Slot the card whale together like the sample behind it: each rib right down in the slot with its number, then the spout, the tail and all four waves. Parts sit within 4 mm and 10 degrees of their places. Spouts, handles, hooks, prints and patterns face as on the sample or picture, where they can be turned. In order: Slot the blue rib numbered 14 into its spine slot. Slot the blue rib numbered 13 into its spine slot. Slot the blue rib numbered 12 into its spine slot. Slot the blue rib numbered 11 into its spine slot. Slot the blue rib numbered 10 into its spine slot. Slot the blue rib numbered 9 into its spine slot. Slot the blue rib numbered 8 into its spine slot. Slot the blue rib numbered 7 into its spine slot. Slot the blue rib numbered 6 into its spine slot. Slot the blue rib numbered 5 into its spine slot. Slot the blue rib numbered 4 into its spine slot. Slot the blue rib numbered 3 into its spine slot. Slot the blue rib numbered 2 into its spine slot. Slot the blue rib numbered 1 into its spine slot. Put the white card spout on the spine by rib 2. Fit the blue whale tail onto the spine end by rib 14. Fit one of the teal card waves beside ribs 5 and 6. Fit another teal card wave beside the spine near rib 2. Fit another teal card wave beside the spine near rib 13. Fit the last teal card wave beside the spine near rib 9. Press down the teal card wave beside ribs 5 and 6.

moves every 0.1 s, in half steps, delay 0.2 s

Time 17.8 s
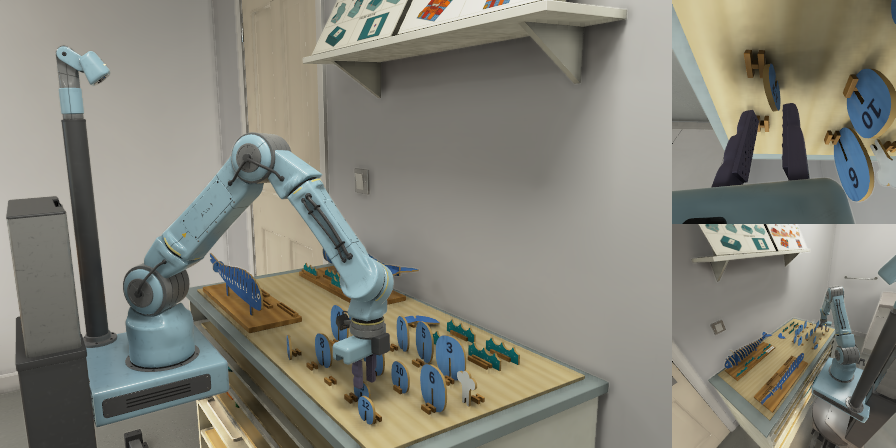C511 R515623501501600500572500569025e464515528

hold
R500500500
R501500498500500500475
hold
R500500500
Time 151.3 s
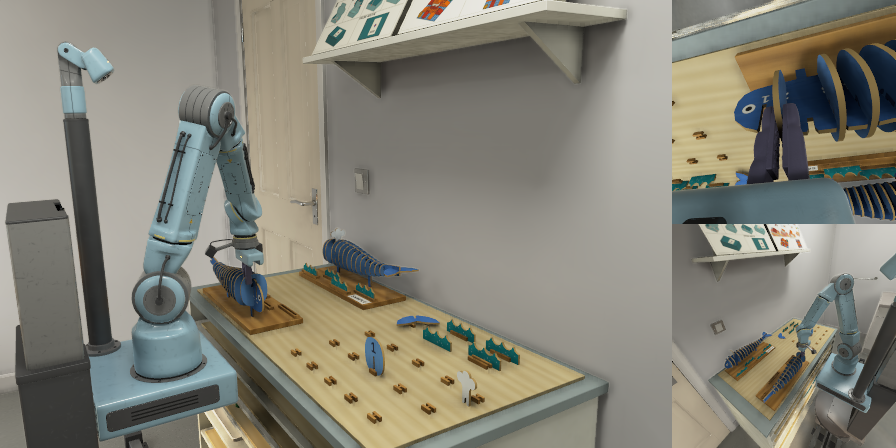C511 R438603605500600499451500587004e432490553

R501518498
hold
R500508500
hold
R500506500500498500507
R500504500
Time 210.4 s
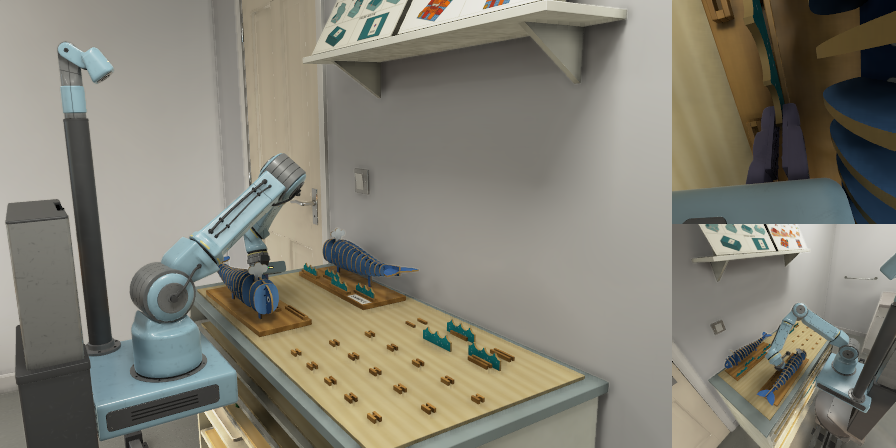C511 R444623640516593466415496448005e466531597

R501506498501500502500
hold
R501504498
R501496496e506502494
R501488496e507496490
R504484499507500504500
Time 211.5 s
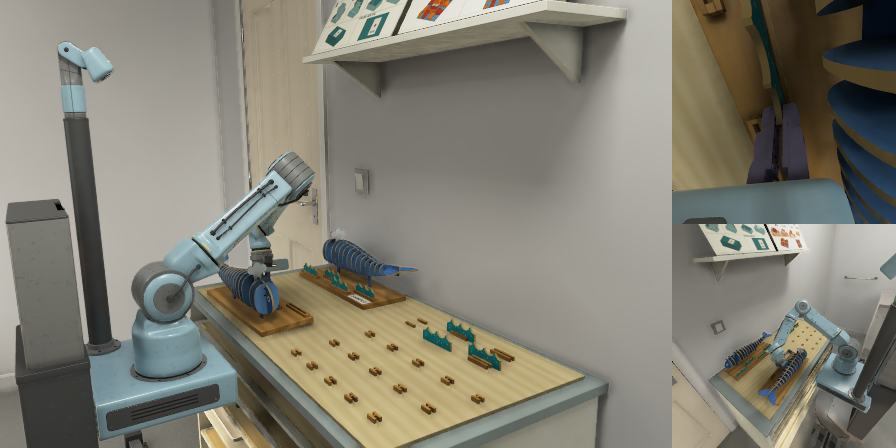C511 R445621640508597479414495449004e473530588

hold
hold
hold
R500500500496500499500
R500502500491500495500
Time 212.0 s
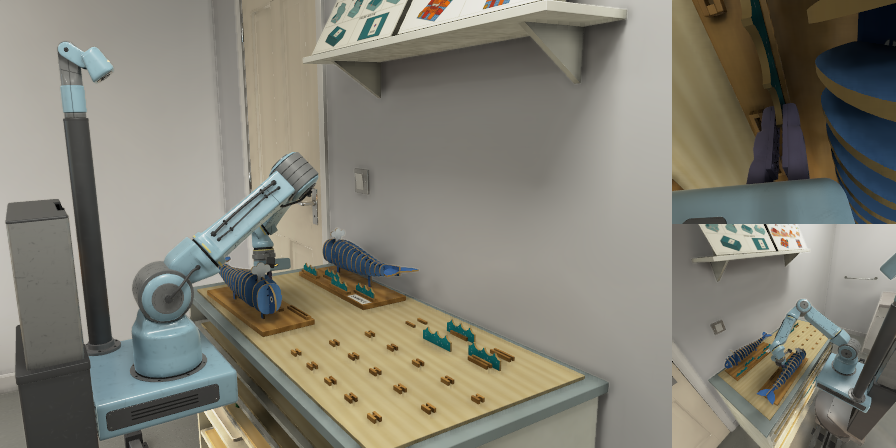C511 R446621640505598482415495448004e474530586

R499504502487498494500
R501504502487496494500
R499504502489498495500
R500504500491500495500
R499506502
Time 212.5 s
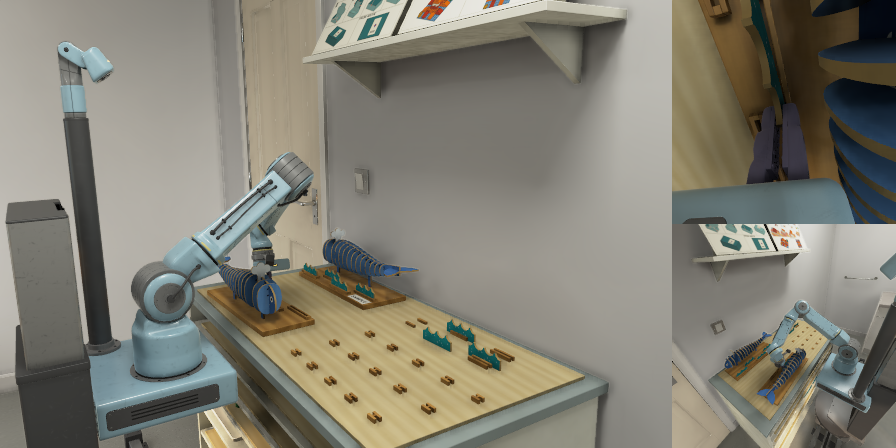C511 R446621640509596473415493448004e471530590

R499508502
R498510501
R500498500
hold
hold
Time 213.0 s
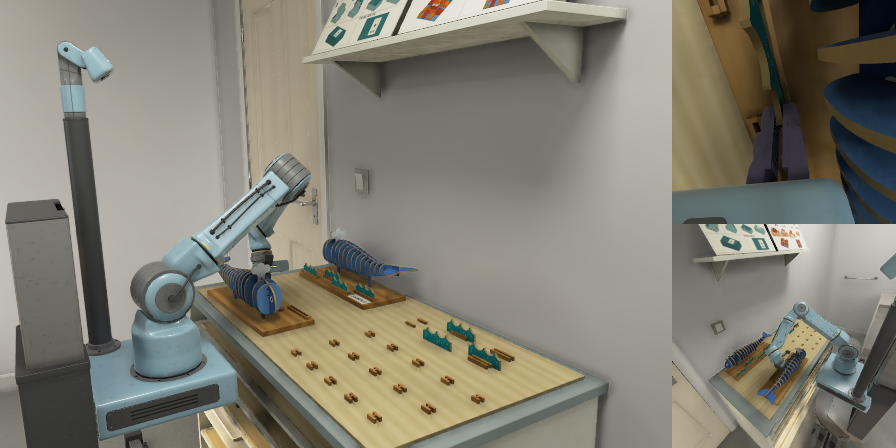C511 R445622640511595470415493448005e470531594

hold
hold
R500498500
hold
hold
R500498500498500499510
R500498500498500499505
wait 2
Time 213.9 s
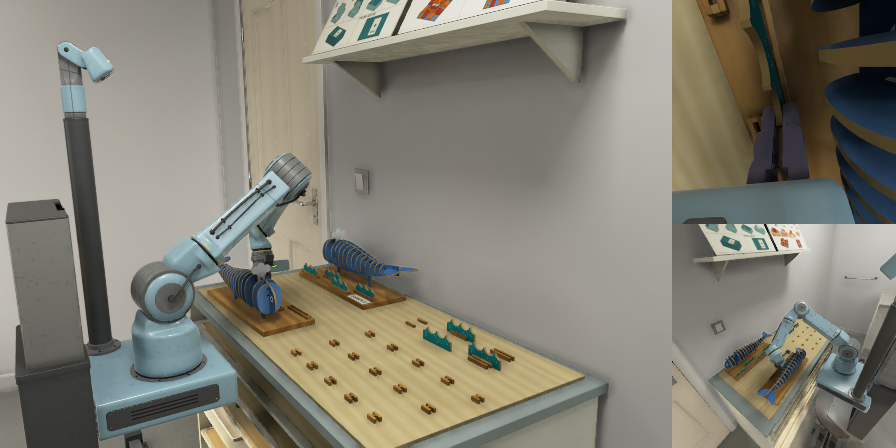C511 R446622640510595471415493448006e470531593

R501500496499498498500
R502498492494498494500
R505496489486498491500
R509494486480498490500
R509492484477498487500
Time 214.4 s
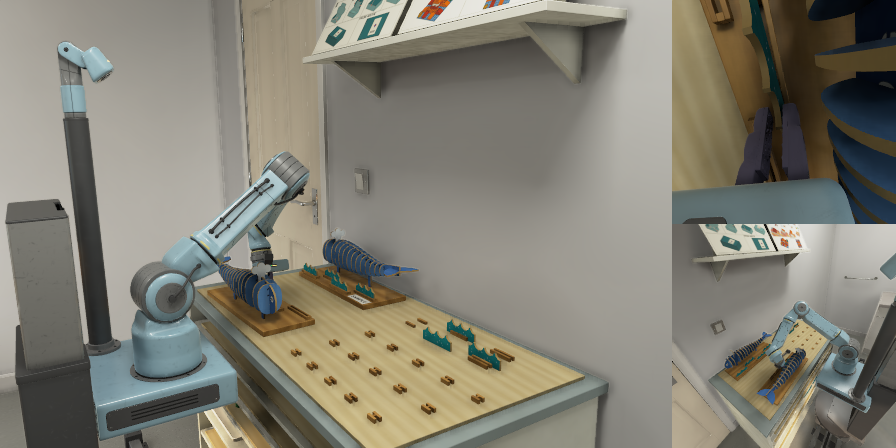C511 R446621639513593467415494447011e469530594

R511492485477498485500
R511492485477498485500
R512492483477498485500
R510492486479498485500
R510492486481498488500
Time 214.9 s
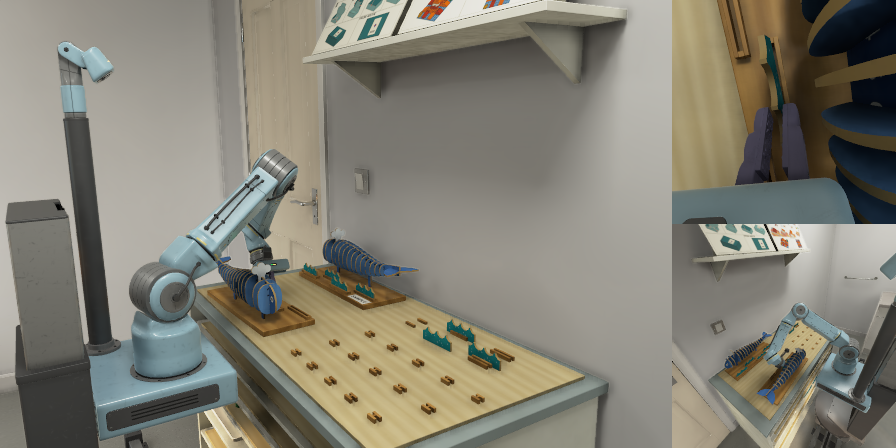C511 R449619635525582449415493447011e461529600

R505496489486500491500
R504498495493500496500
hold
R500500500
Re506504500
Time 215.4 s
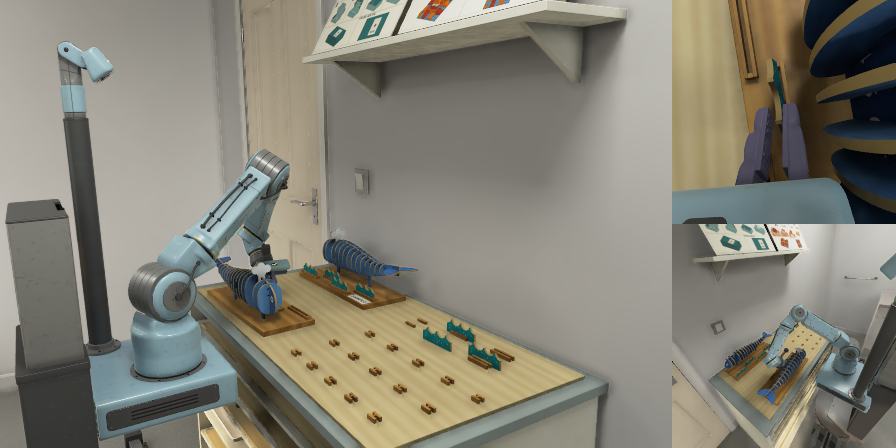C511 R451618632532573439415494448011e456529605

hold
hold
R499502502
R501504502502500501489
hold
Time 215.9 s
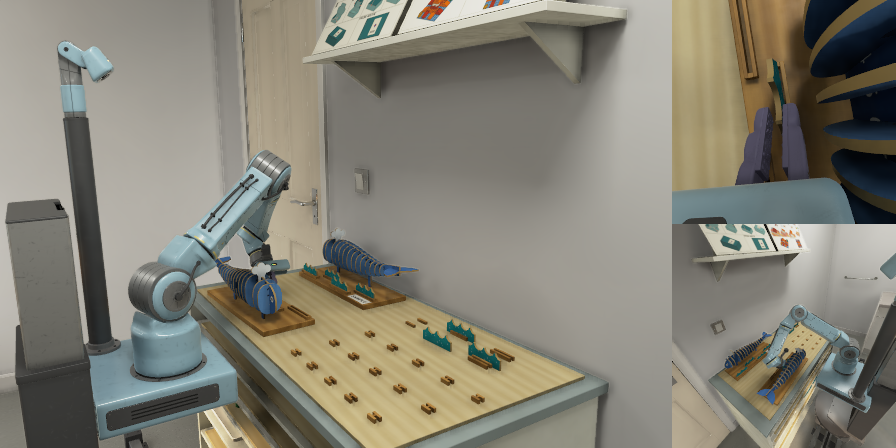C511 R451618632532573439415494447011e457529605

hold
hold
hold
R500504500505502504500
R501508498512502508500
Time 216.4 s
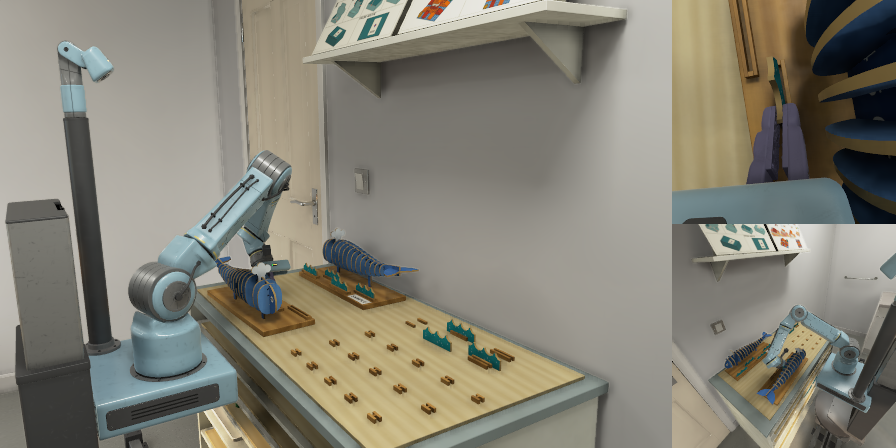C511 R451619633532573440415494447005e457530605

R501512498518500510500
R501516498519500508500
R501516498517500507500
R501516498512500508500
R501516498510500507500
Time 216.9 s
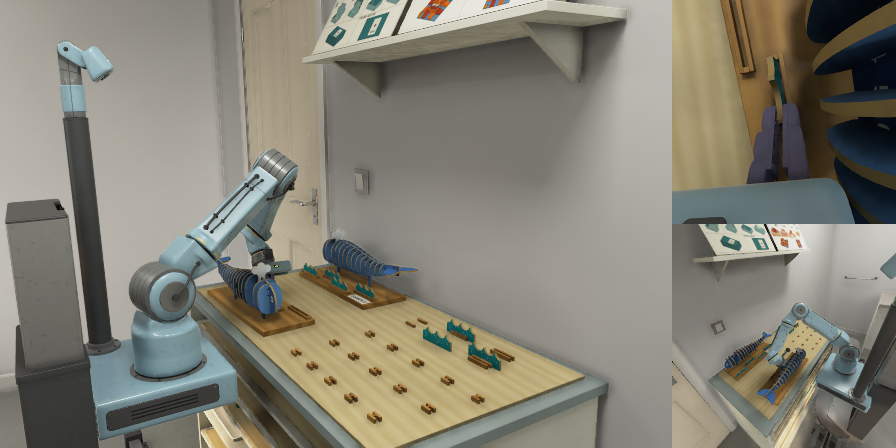C511 R451621632527582449415495447004e461529600

R501516498511502505500
R501516498507500504500
R500516500
R499516502
hold
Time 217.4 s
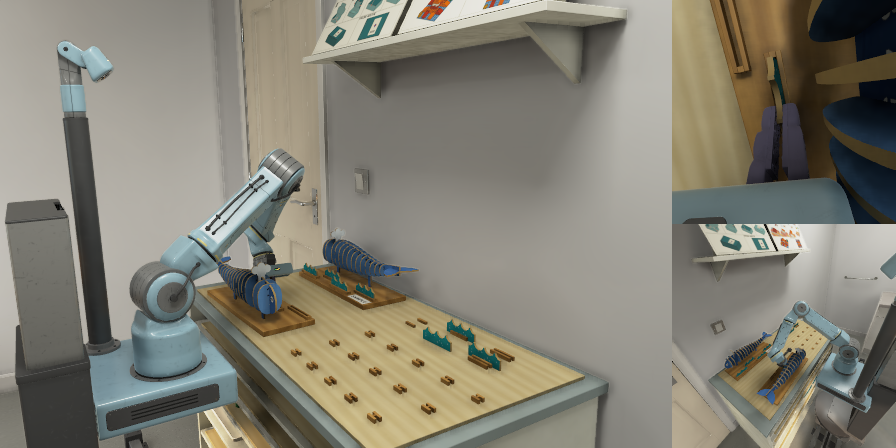C511 R451623631523587456415496448005e466529596

hold
R499514502
R499516502
hold
hold
hold
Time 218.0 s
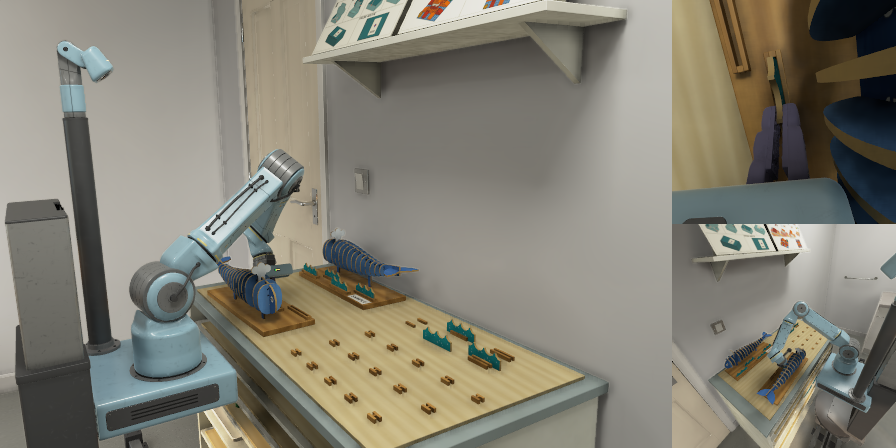C511 R451623632523587456415496448005e465529596

R497508503
R494502505
R490500512
R485500516e500510508
R482500518
R484500518
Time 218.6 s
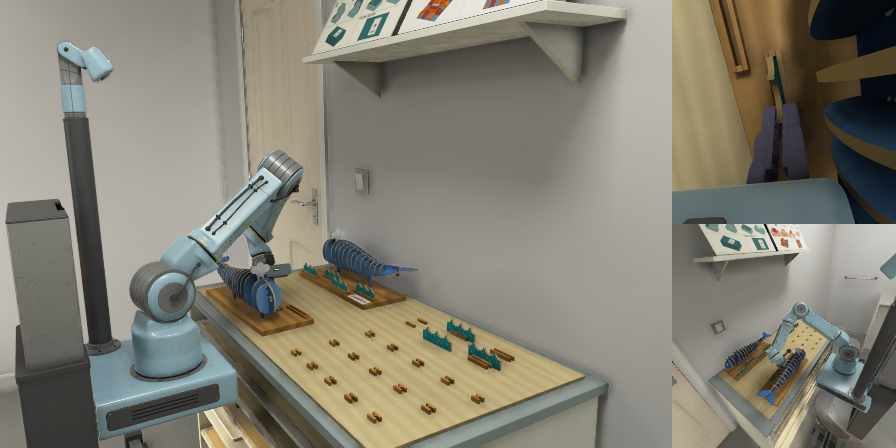C511 R449623634523587456415496447005e465530598

R485502516
R485502514
R491502510
hold
hold
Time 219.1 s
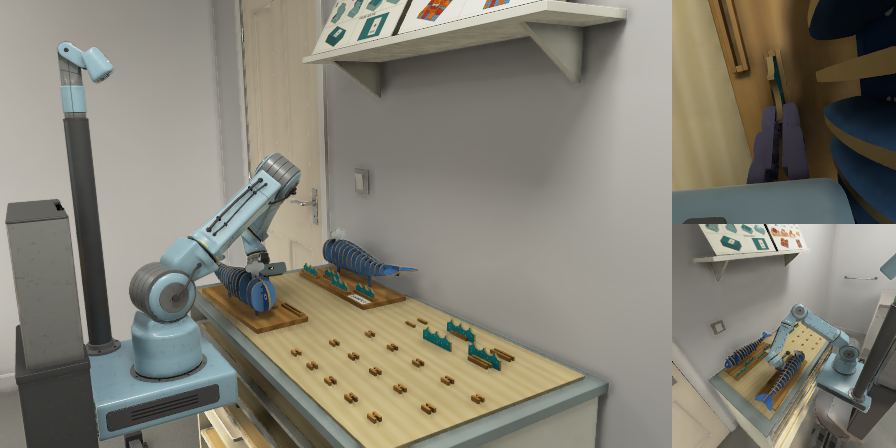C511 R446623637523587456415496447005e463531601

R499502502502500501507
hold
R500500500502500501510
hold
hold
